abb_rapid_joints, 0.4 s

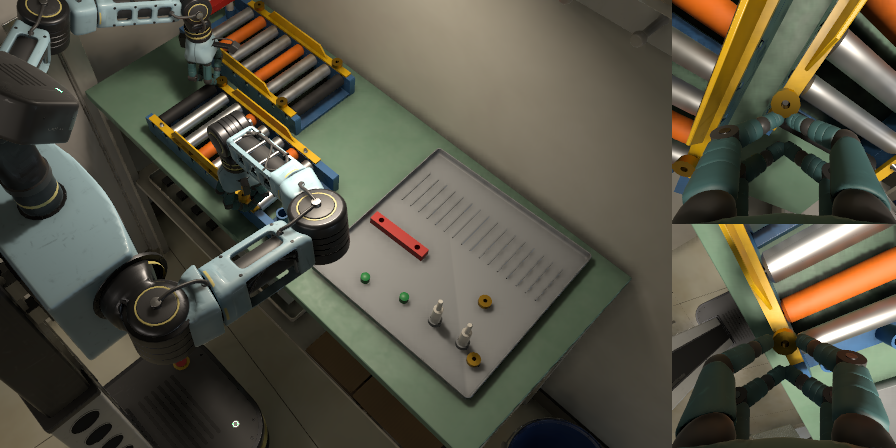R joints 87 11 -103 96 85 -77 108, 395 36 79, 0 0 -100, 93 -37 1, 19, tips 18 -17 130, 19 19 131, -19 6 126, -19 -4 126. L joints 90 48 -108 66 -83 73 -130, 559 373 76, -1 0 -100, -83 -55 0, 1, tips 17 9 127, 19 -8 128, -19 -5 126, -19 5 126. Torso joints 726. Base. Camera -18 -666 1264, 37 38 -85, 72 -69 0
T_ROB_R: MoveAbsJ [86.5,11.0,-102.9,96.0,84.7,-76.8,107.8], vmax, fine, tool0;
T_ROB_R: g_MoveTo 19.2;
T_ROB_R: Set_thumb [18.3,-16.8,129.7];
T_ROB_R: Set_index [18.6,18.6,130.7];
T_ROB_R: Set_middle [-18.6,5.9,126.0];
T_ROB_R: Set_ring [-18.6,-4.1,125.7];
T_ROB_L: MoveAbsJ [89.6,48.5,-108.2,66.2,-83.0,73.5,-129.6], vmax, fine, tool0;
T_ROB_L: g_MoveTo 0.7;
T_ROB_L: Set_thumb [17.2,9.3,127.0];
T_ROB_L: Set_index [18.6,-7.6,127.7];
T_ROB_L: Set_middle [-18.6,-4.9,125.6];
T_ROB_L: Set_ring [-18.6,5.0,125.7];
Set_torso [725.9];
Set_base [0.0,0.0,0.0];

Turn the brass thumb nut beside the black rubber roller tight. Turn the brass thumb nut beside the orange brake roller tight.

T_ROB_R: MoveAbsJ [86.4,11.5,-102.9,96.5,84.8,-76.7,108.1], vmax, fine, tool0;
T_ROB_R: g_MoveTo 3.7;
T_ROB_R: Set_thumb [19.2,6.1,118.8];
T_ROB_R: Set_index [17.6,-19.4,106.7];
T_ROB_R: Set_middle [-18.6,-16.2,111.9];
T_ROB_R: Set_ring [-18.6,17.9,110.7];
T_ROB_L: MoveAbsJ [89.6,47.3,-107.7,65.8,-82.8,73.5,-132.3], vmax, fine, tool0;
T_ROB_L: g_MoveTo 0.0;
T_ROB_L: Set_thumb [19.0,11.3,128.1];
T_ROB_L: Set_index [18.6,-3.5,126.1];
T_ROB_L: Set_middle [-18.6,-7.4,127.0];
T_ROB_L: Set_ring [-18.6,6.6,126.8];
Set_base [0.0,-0.1,0.0];
